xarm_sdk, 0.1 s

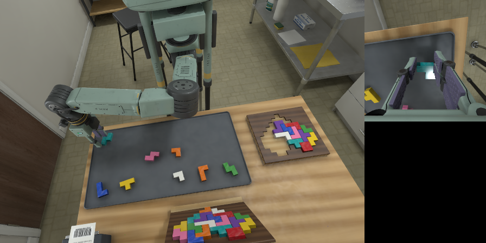R 520 -399 55, 0 0 -100, -99 16 0, 34. Base. Camera 942 -56 704, -56 0 -83, 14 98 -10
arm.set_servo_cartesian([520.4, -399.1, 55.1, -179.8, -0.1, -99.3])
arm.set_gripper_position(242)
base.move(0.0, 0.0, 0.0)

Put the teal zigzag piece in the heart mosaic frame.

arm.set_servo_cartesian([525.5, -350.3, 72.1, -179.8, -0.1, -98.8])
arm.set_gripper_position(181)
base.move(-0.1, 0.1, 0.0)
